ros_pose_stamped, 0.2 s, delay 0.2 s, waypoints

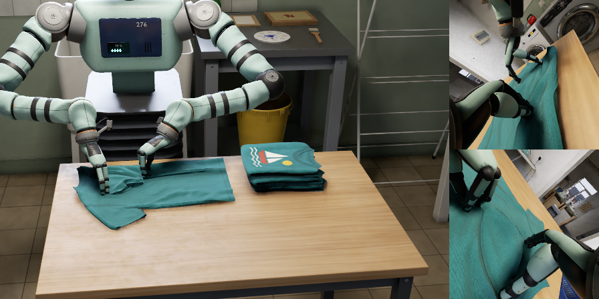R 469 -98 14, 1 0 -100, 95 32 1, 81, tips 13 -13 102, 18 89 104, 4 89 105. L 427 28 16, 14 -16 -98, -63 75 -21, 0, tips 11 -39 105, 18 -41 105, 2 -37 105. Base. Camera 2079 33 941, -88 12 -46, 12 99 2
right_pose: {position: {x: 0.4691, y: -0.0980, z: 0.0143}, orientation: {x: 0.583, y: 0.812, z: 0.002, w: 0.004}}
right_gripper: {position: 0.0806}
right_thumb: {thumb_x: 0.0130, thumb_y: -0.0127, thumb_z: 0.1023}
right_index: {index_x: 0.0176, index_y: 0.0890, index_z: 0.1042}
right_middle: {middle_x: 0.0036, middle_y: 0.0891, middle_z: 0.1054}
left_pose: {position: {x: 0.4268, y: 0.0278, z: 0.0156}, orientation: {x: -0.339, y: 0.935, z: -0.098, w: 0.038}}
left_gripper: {position: 0.0000}
left_thumb: {thumb_x: 0.0109, thumb_y: -0.0388, thumb_z: 0.1046}
left_index: {index_x: 0.0179, index_y: -0.0406, index_z: 0.1050}
left_middle: {middle_x: 0.0024, middle_y: -0.0373, middle_z: 0.1051}
base: {forward: 0.0000, left: 0.0000, turn_left: 0.000}

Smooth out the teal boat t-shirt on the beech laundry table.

right_pose: {position: {x: 0.4690, y: -0.0949, z: 0.0460}, orientation: {x: 0.580, y: 0.815, z: 0.002, w: 0.004}}
right_gripper: {position: 0.0755}
right_thumb: {thumb_x: 0.0123, thumb_y: -0.0050, thumb_z: 0.1044}
right_index: {index_x: 0.0179, index_y: 0.0832, index_z: 0.1053}
right_middle: {middle_x: 0.0036, middle_y: 0.0841, middle_z: 0.1054}
left_pose: {position: {x: 0.4273, y: 0.0280, z: 0.0143}, orientation: {x: -0.341, y: 0.934, z: -0.098, w: 0.036}}
left_thumb: {thumb_x: 0.0145, thumb_y: -0.0562, thumb_z: 0.0975}
left_index: {index_x: 0.0163, index_y: -0.0279, index_z: 0.0988}
left_middle: {middle_x: 0.0039, middle_y: -0.0318, middle_z: 0.1019}
base: {forward: 0.0001, left: -0.0006, turn_left: 0.000}
